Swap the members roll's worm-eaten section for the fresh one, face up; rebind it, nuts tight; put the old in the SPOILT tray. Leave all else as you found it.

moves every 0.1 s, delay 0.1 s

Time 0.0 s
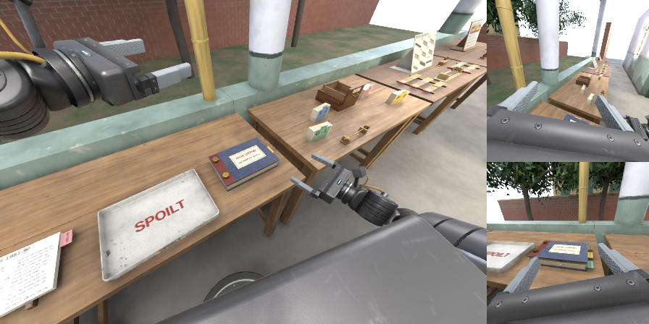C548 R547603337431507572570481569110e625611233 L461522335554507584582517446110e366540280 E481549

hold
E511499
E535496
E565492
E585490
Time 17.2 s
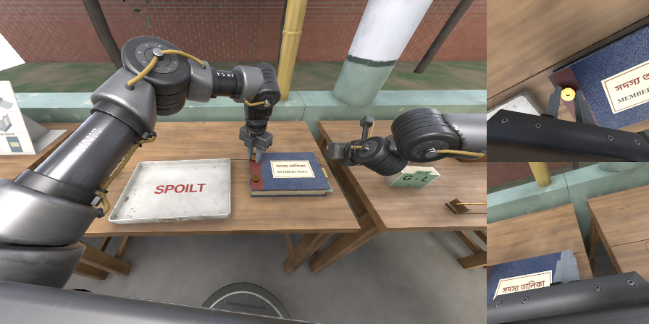C545 R575594361498557582600500502000e633530286 L508610362500600500590500456025e458525328 E506546

L500503501500437500500e500501500
L500503501500438500500e500501500
L499503501500438500500e500500500
L499503501500437500500e500501501
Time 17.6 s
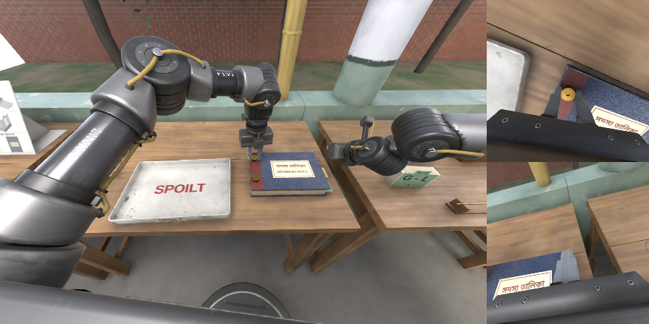C545 R575594361498557582600500502000e633530286 L508610362500600500592500539025e459524328 E506546

L499503501500437500500e499503501
L499503501500437500500e500503501
L499503501500438500500e500501500
R500500500 L499503501500437500500e500502501
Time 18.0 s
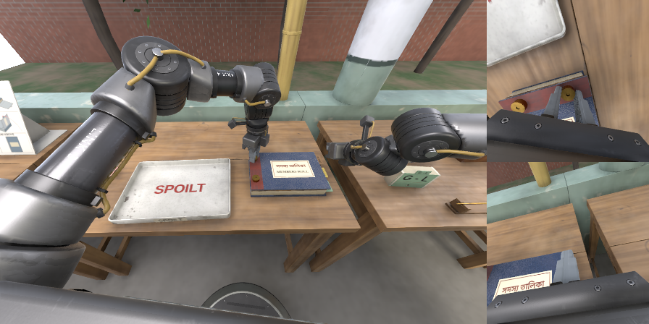C545 R575593361498557582600500502000e633530286 L508610362500600500530500595025e459524328 E506546

L499503501500437500500e499503501
L499503501500438500500e499502501
L499503501500437500500e500500500
L499503500500437500500e500499500
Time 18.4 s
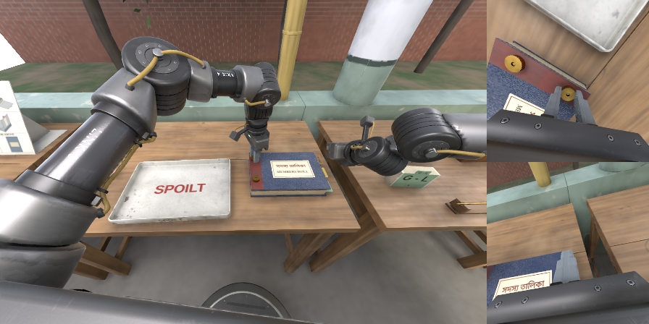C545 R575594361498557582600500502000e633530286 L508610362500600500446500584025e459524328 E506546

L499503500500442500510
L499503500500462500500e499505502
L499503500500484500500
hold
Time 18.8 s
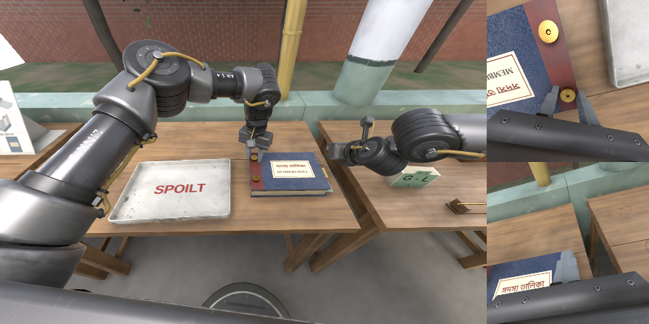C545 R575594361498557582600500502000e633530286 L508611362500600500410500543035e458525328 E506546

L500499500500504500500
L500499500500524500500
L500500500500547500500e503489496
L500500500500560500500
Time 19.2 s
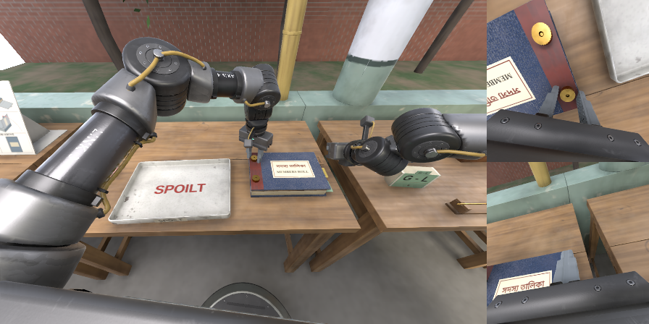C545 R575594361498557582600500502000e633530286 L508610362500600500428500569035e459523327 E506546

L500500499500563500500
L500499500500562500500
L499500500500563500500
L499500500500563500500e502494497
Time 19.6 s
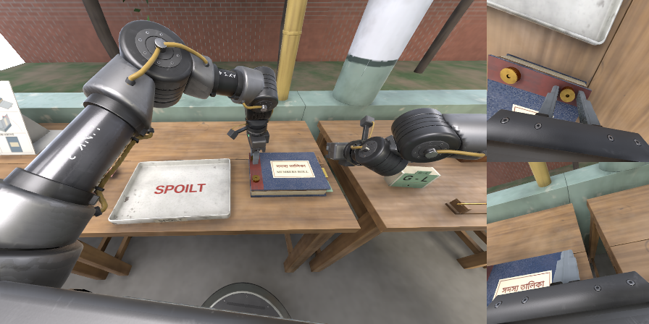C545 R575594361498557582600500502000e633530286 L508610362500600500509500600035e461518325 E506546

L500500499500562500500e500500500
L500500500500562500500e499502501
L500500500500563500500e499500500
L500499500500563500500e499500500
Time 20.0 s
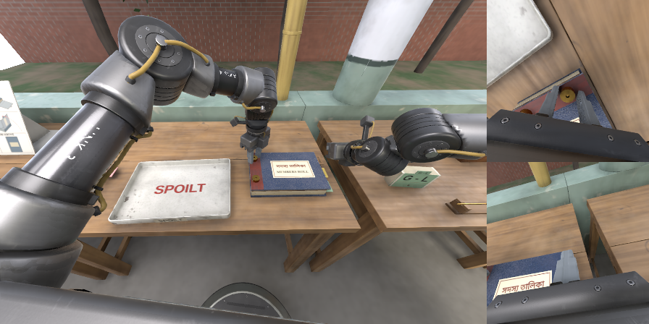C545 R575594361498557582600500502000e633530286 L508610362500600500582500557035e461518325 E506546

L500499500500563500500e500500500
L500500500500563500500e500498499
L499500500500563500500e500498499
L500500500500563500500e500500500
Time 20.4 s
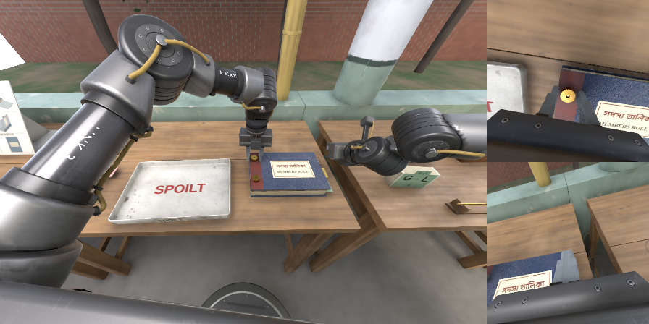C545 R575594361498557582600500502000e633530286 L508610362500600500596500472035e461518325 E506546

L500500500500563500500e499500500
L500500500500563500500e500500500
L500500500500563500500e499500500
L500500500500563500500e500500500
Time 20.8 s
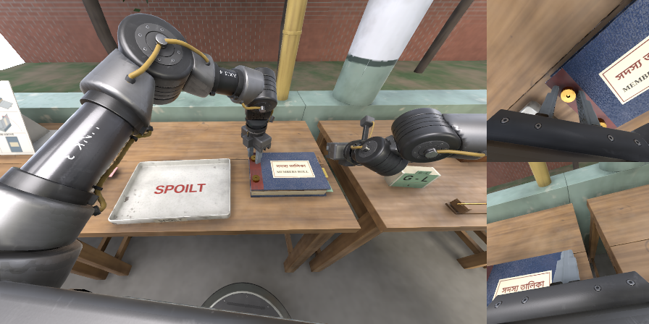C545 R575594361498557582600500502000e633530286 L508610362500600500539500408035e461518325 E506546

L500500500500563500500e500500500
L499500500500563500500e499499500
L499500500500563500500e499499500
L500500500500562500500
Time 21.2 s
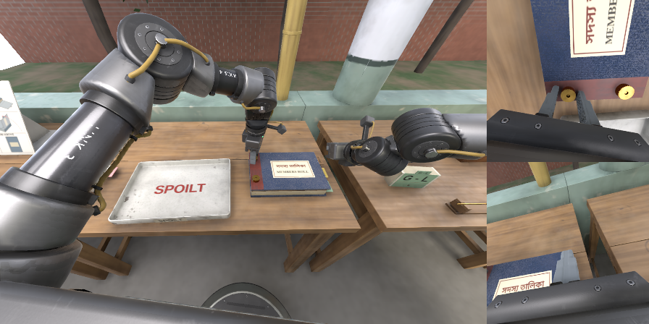C545 R575594361498557582600500502000e633530286 L508610362500600500453500412035e460517325 E506546

L500500500500559500465
L500499500500538500500
L500499499500516500500
L500499499500503500500
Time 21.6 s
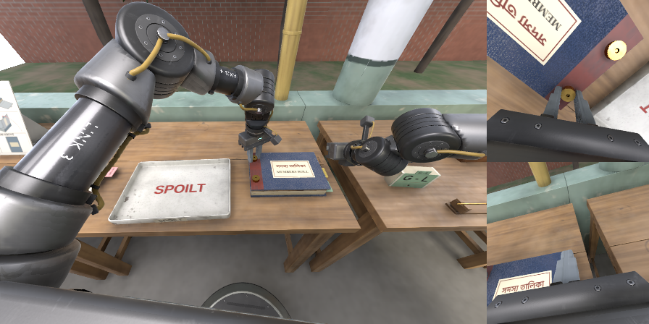C545 R575594361498557582600500502000e633530286 L508610362500600500413500450025e462515323 E506546

hold
hold
L500499499500475500500
L500499499500450500500e494514508
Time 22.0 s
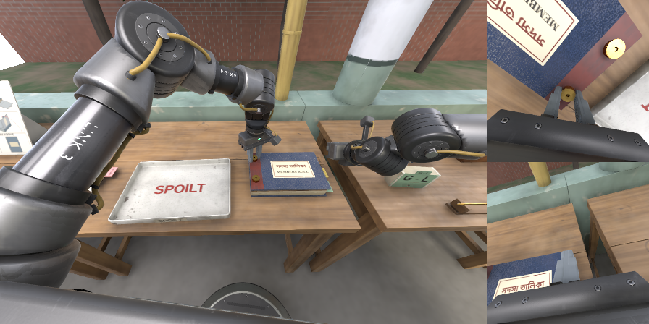C545 R575594361498557582600500502000e633530286 L508610362500600500419500442025e462515323 E506546

L500499500500437500500
L501499500500437499500
L501499500500436499500
L501499500500435499500
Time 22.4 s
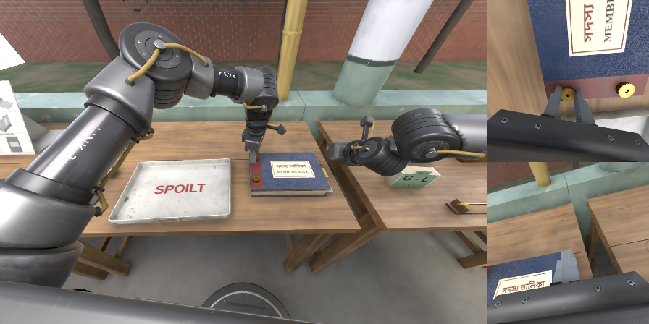C545 R575594361498557582600500502000e633530286 L508610362499600500492500400025e459522327 E506546

L501499500500436499500
L501499501500436499500e499505502
L501499501500436500500e500499499
L500499501500436500500e500500500
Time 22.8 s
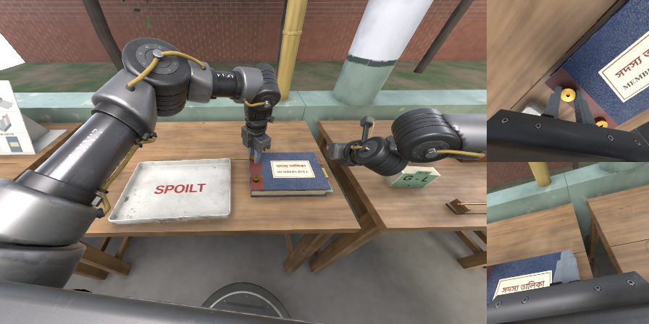C545 R575594361498557582600500502000e633530286 L508610362500600500572500431025e459524328 E506546

L500499501500435500500e499499500
L500499501501435500500e500499500
L500499502501436500500e500500500
L499499502501436500500e500500500
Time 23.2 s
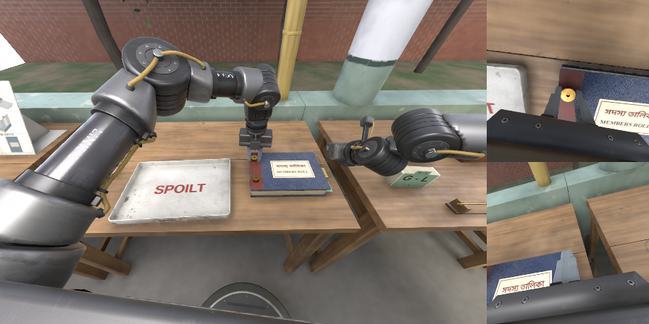C545 R575594361498557582600500502000e633530286 L508610362500600500599500513025e458525328 E506546

L499499502500436500500e500500500
L499499502500435500500e500500500
L499499501500436500500e500499500
L498499501500437501500e500498499
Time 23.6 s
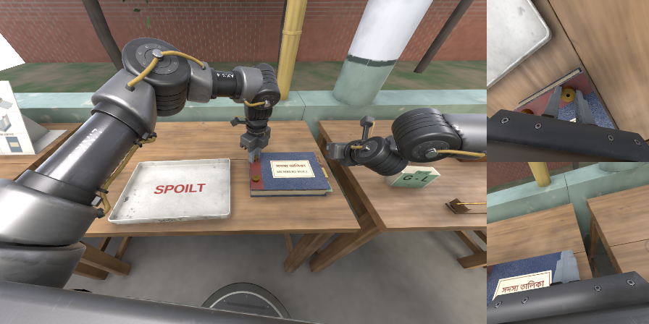C545 R575594361498557582600500502000e633530286 L508610362500600500553500585025e458525328 E506546

L498499501500436501500e500498499
L498499501500435501500e500499499
L498499500500436501500e500501500
L498499500500436500500e500499500
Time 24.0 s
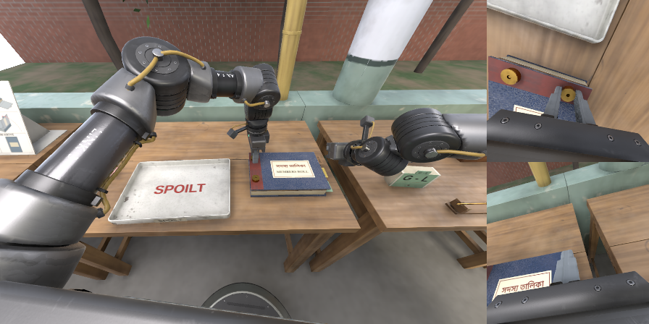C545 R575594361498557582600500502000e633530286 L508610362500600500468500595025e458525328 E506546

L498499500500435500500e500498500
L498499499500440500510
L498499499500461500500
L499500500500483500500
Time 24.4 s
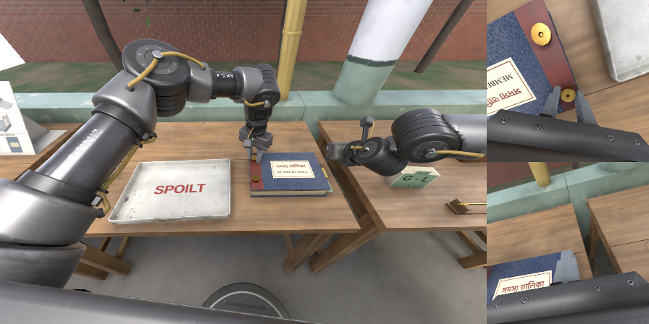C545 R575594361498557582600500502000e633530286 L508610362500600500411500546035e458526328 E506546

L500500500
L500500500500504500500
L500500499500525500500e503492497
L500500500500547500500
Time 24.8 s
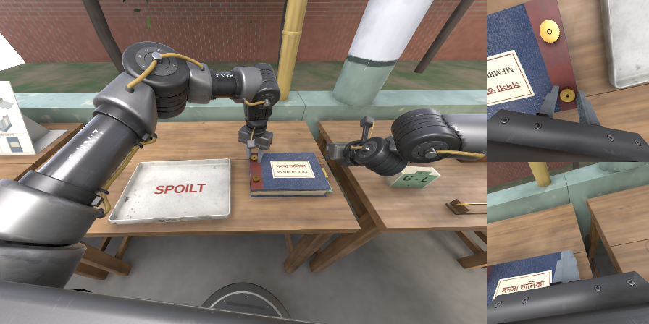C545 R575594361498557582600500502000e633530286 L508610362500600500416500554035e458525328 E506546

L500499500500560500500
L499499500500563500500
L499500500500563500500e506484493
L500500500500563500500
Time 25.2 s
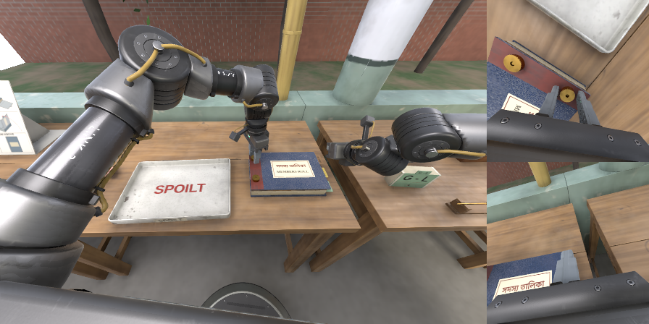C545 R575594361498557582600500502000e633530286 L508610362500600500486500599035e460519326 E506546

L500499500500563500500e503494497
L500499499500563500500e500500500
L500501500500563500500e499502501
L499500500501563500500e500499500
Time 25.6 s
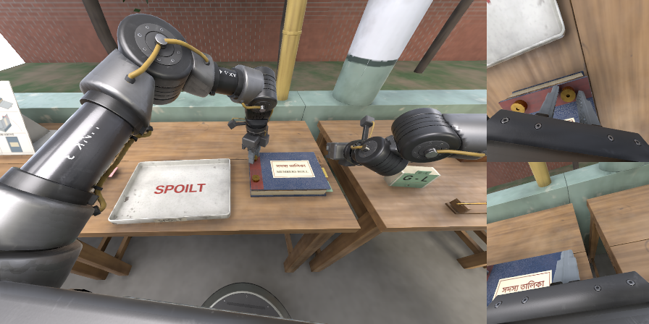C545 R575594361498557582600500502000e633530286 L508610362500600500568500573035e461518325 E506546

L500500500500563500500e499500500
L500499500500562500500e500500500
L500500500500563500500e500500500
L500500500500564500500e499500500
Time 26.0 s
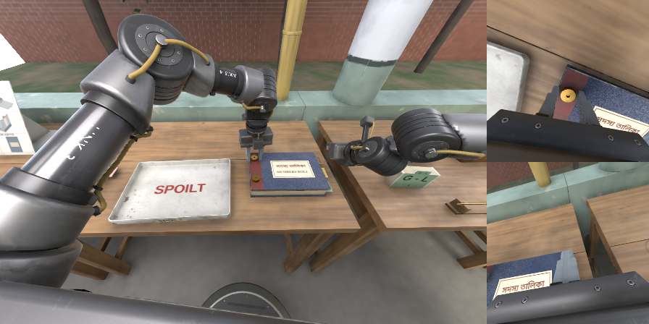C545 R575594361498557582600500502000e633530286 L508610362500600500600500494035e461518325 E506546

L500500500500564500500e499500500
L500500500500563500500e499500500
L500500500500563500500e499500500
L500499500500563500500e500499500
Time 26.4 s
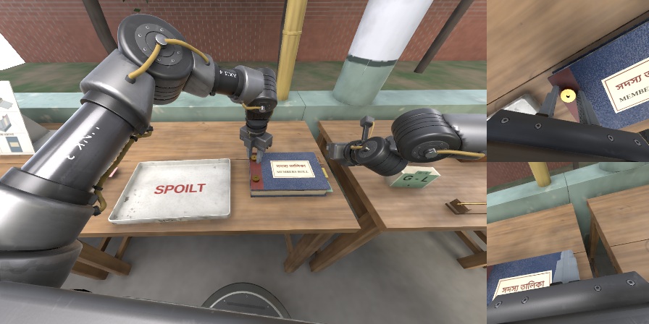C545 R575594361498557582600500502000e633530286 L508610362500600500558500418035e461518325 E506546

L500500500500563500500e500500500
L499500500500563500500e500500500
L500500500500562500500e500500500
L500499500500563500500e500499500
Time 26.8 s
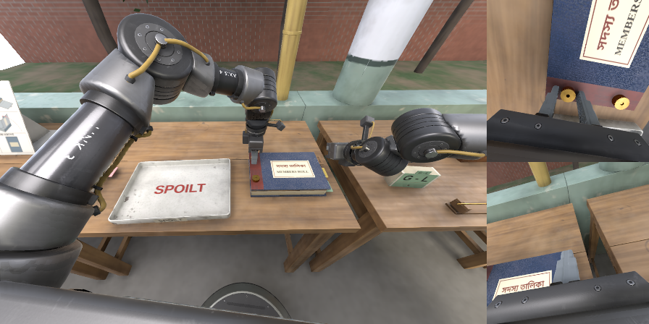C545 R575594361498557582600500502000e633530286 L508610362500600500474500403035e461517325 E506546

L500500500500563500500e501498499
L499500500500559500465
L499500500500539500500
hold
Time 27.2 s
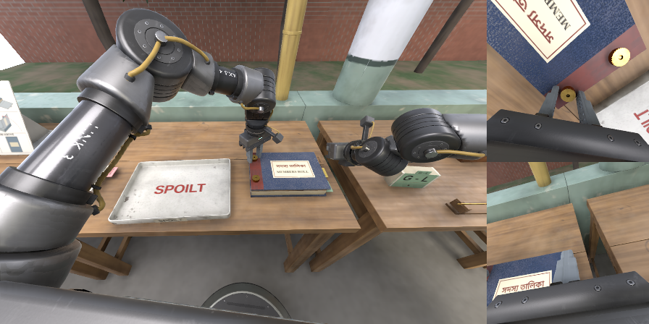C545 R575594361498557582600500502000e633530286 L508610362500600500414500448025e461515324 E506546

L500500499499503500500
L500500499499496500500
L500500499500475500500
L500500499500453500500
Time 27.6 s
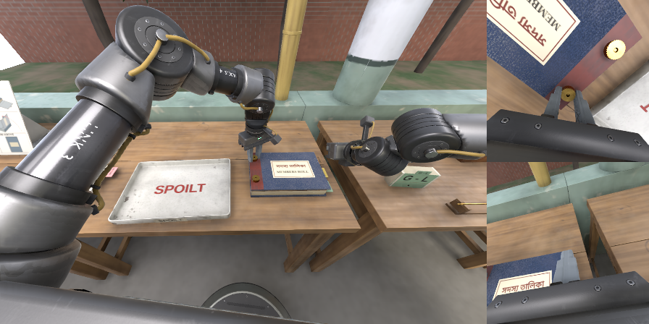C545 R575594361498557582600500502000e633530286 L508610362500600500420500440024e461516324 E506546

L500500499500440500500
L501500499500437500500
L501500500500436500500
L501500500500436500500
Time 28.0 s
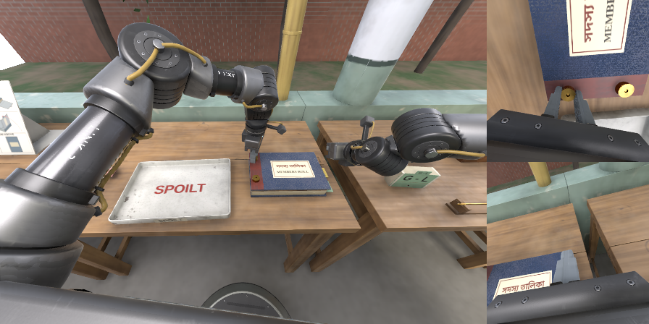C545 R575594361498557582600500502000e633530286 L508610362500600500493500400024e459522327 E506546

L501500500500437500500e498509503
L501500501500436500500e499504501
L501500501500436500500e499501500
L501500501500436500500e499501500
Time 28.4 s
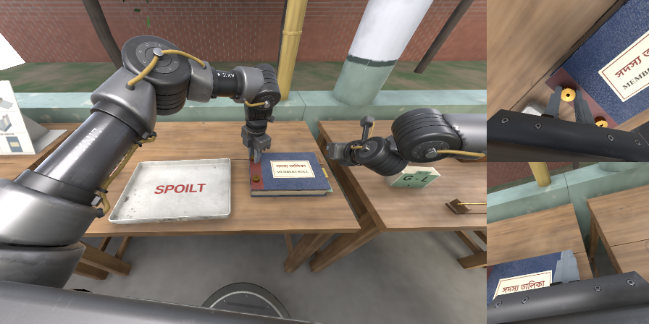C545 R575594361498557582600500502000e633530286 L508610362500600500573500431024e459524328 E506546

L500500501500436500500e499501500
L500500502501437500500e499500500
L500500502501436500500e499500500
L500500502501436500500e499499500
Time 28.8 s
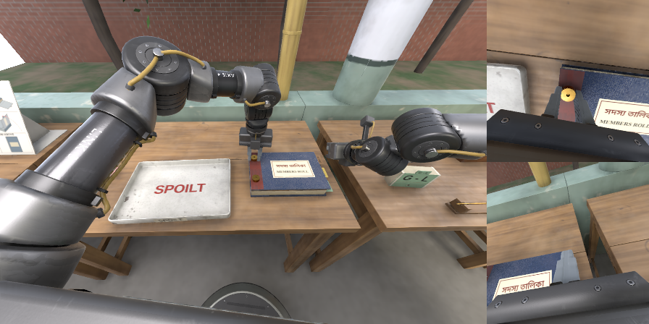C545 R575594361498557582600500502000e633530286 L508610362500600500599500513024e459524328 E506546

L499500502501436500500e499500500
L499500502501437500500e499499500
L499500502500436500500e499500500
L498500501500436500500e499501501
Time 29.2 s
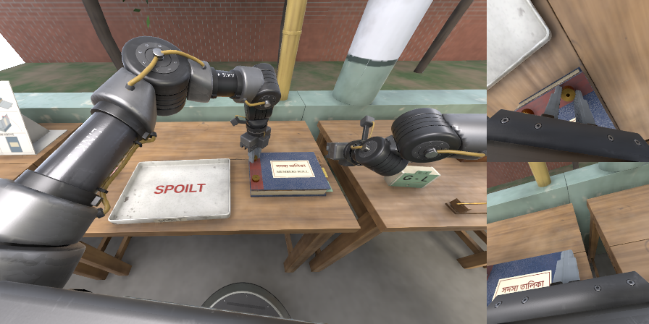C545 R575594361498557582600500502000e633530286 L508610362500600500553500585024e458524328 E506546

L498500501500436500500e499502501
L498500501500436500500e499499500
L498500500500436500500e500499500
L498500500500436500500e500499500
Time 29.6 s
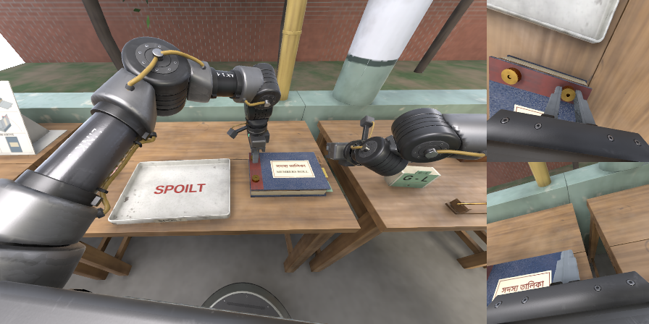C545 R575594361498557582600500502000e633530286 L508610362500600500468500595024e458524328 E506546

L498500500500435500500e500501501
L498500500500440500510e500499500
L498500499500461500500
L499499499500484500500
